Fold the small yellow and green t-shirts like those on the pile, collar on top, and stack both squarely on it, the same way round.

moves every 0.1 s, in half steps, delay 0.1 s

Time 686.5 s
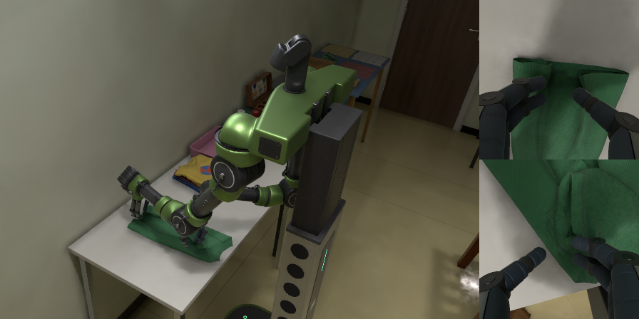C533 R476814576497600495577505564030t500475645i512524647m488523647e574771609 L417815617498600498540503592031t500525645i512476646m488477646e475757545

R561478548506508496500 L538470423503486499500
R562484551506508496500 L547478418501486498500
R559490548506510496500 L556484422501486498500
R556494541504510497500 L562488428501484498500
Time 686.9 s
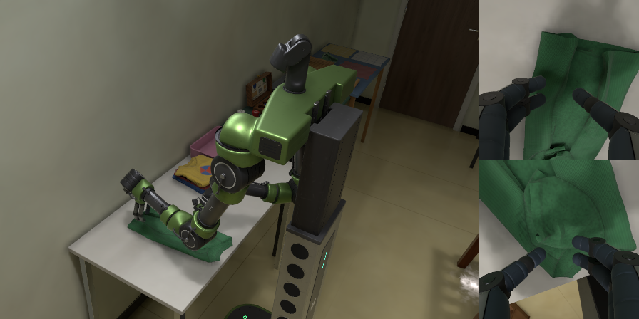C533 R486810584499600498579502561031t500475645i512524647m488523647e583770610 L423810605499600500532501595031t500525645i512476646m488477646e483764535

R551498537504510497500 L569492433500484500500
R547500531501508498500 L572494434500484500500
R545500527501508498500 L575494438498484499500
R542500524500508500500 L577494439498484499500
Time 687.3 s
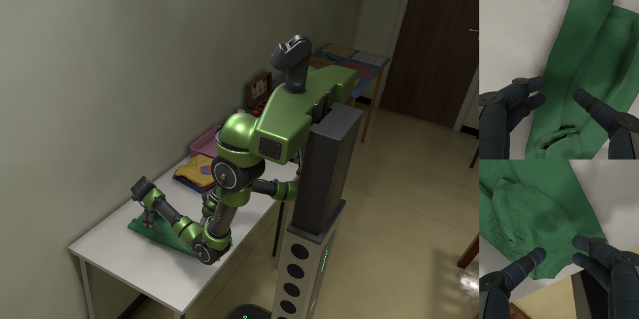C533 R494810591500600499583500556031t500475645i512524647m488523647e593768610 L435809594499600500523500597031t500525645i512476646m488477646e495769525

R538502522502508501500 L578496441498482499500
R537502520502508501500 L580496442500482500500
R534502516500508500500 L581498445500484500500
R531502510500506500500 L581498445500484500500
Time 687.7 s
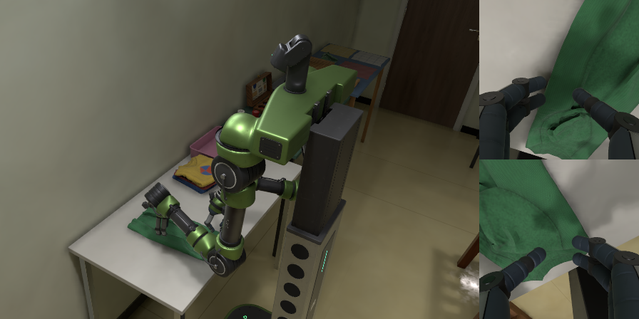C533 R501811594500600500585500552031t500475645i512524647m488523647e600765610 L448808584499600500513500599031t500525645i512476646m488477646e509771514

R528502506500506500500 L584500448500484500500
R523504502 L585500451500482500500
R522504501499504502500 L587502455503482499500
R520504500498504504500 L588504457504482500500
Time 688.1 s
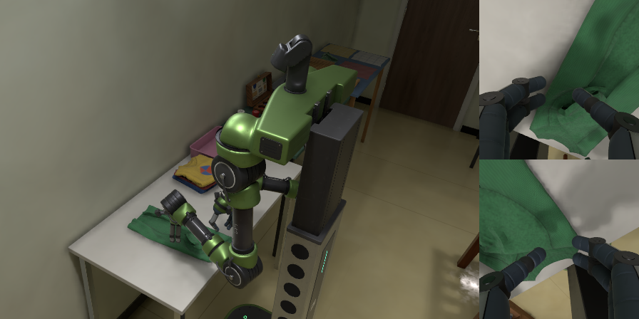C533 R505811596500600499587501549031t500475645i512524647m488523647e606763609 L462808576499600500504500600031t500525645i512476646m488477646e522770502

R518506500498504504500 L589506460504482500500
R518510500498504504500 L589508464504484500500
R516512499498502504500 L590512469504486500500
R517516497498502504500 L588518473504486500500
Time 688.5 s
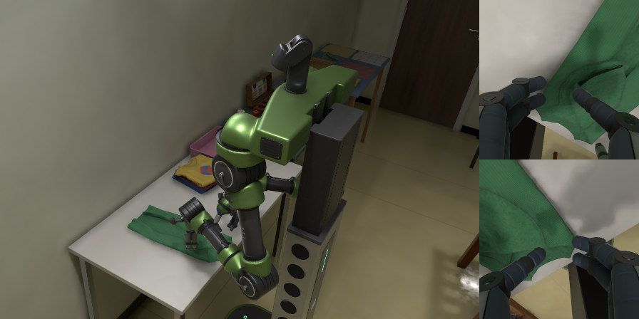C533 R508812596498600498588503547031t500475645i512524647m488523647e610761610 L477809569499600502494498600031t500525645i512476646m488477646e533765488

R512520497498504504500 L579528477
R511524496499504502500 L565536484503492499500
R507522499 L547536489
R504518500500502500500 L531530495
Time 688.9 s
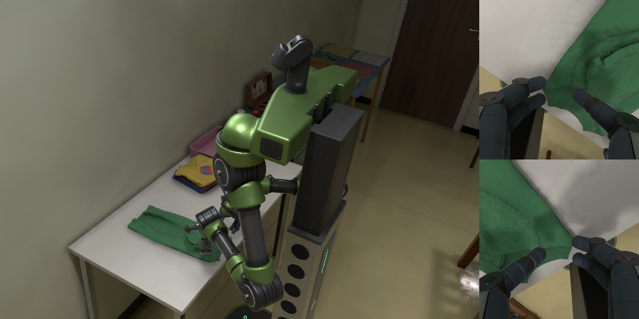C533 R510816595496600498589505546031t500475645i512524647m488523647e614759610 L490814566499600504488496599031t500525645i512476646m488477646e535759472

L519520498
hold
R501502498
hold
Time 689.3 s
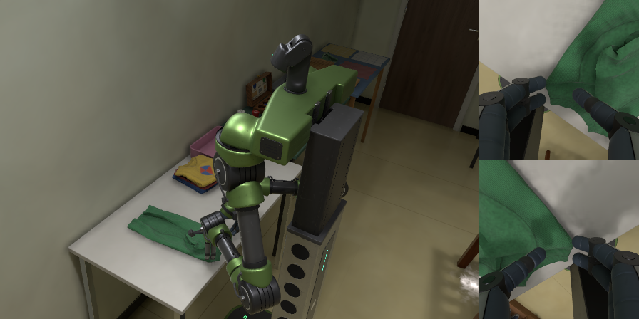C533 R510817595496600498589505545031t500475645i512524647m488523647e614759610 L493817565499600504487496599031t500525645i512476646m488477646e533758468

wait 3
R499500502
L499500502
hold
L499502502
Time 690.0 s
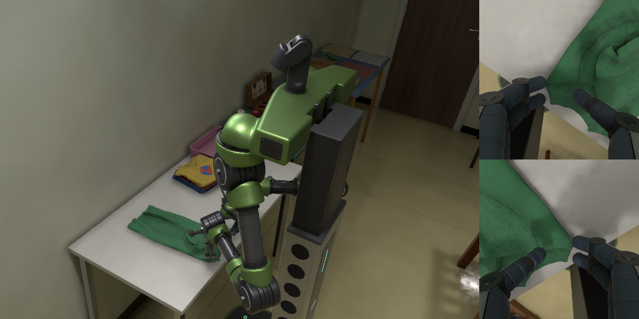C533 R510818595496600498589505545031t500475645i512524647m488523647e614759611 L493817565499600504487496599031t500525645i512476646m488477646e532758468

hold
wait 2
R498506499 L500504500
R498510499 L500508500
R501518498 L502516501
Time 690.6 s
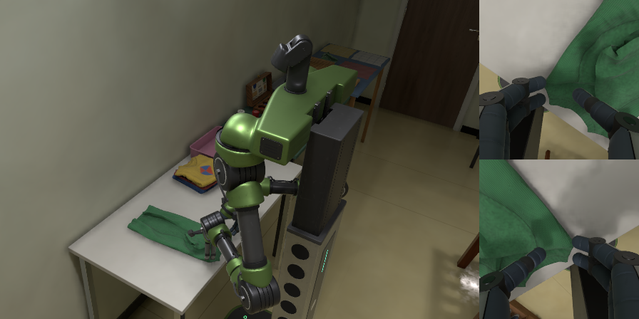C533 R510818595496600498589505545031t500475645i512524647m488523647e614759611 L493818566499600504487496599031t500525645i512476646m488477646e532758468

R501522498 L502522501
R501526498 L502526501
R501526498 L502526501500498500500
R499522497 L502522501
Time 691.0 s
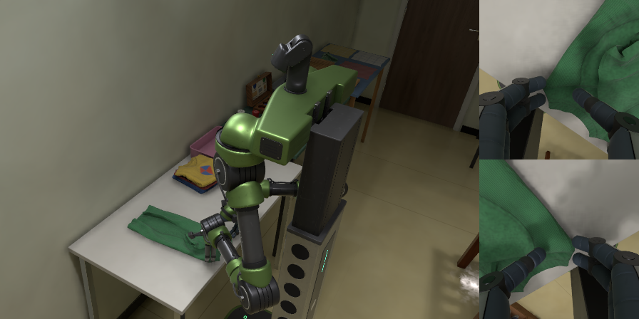C533 R510821595496600498589505545031t500475645i512524647m488523647e614759611 L493821566499600504487496599031t500525645i512476646m488477646e532758469

R499518497 L502518501
hold
hold
hold
